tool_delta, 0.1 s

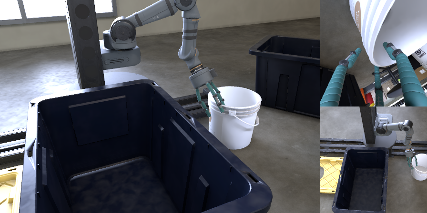R 254 569 1053, 44 80 -40, 71 -4 70, 80. Camera 774, -1 46 89, 100 2 0

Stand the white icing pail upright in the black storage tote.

R503501508500500500500
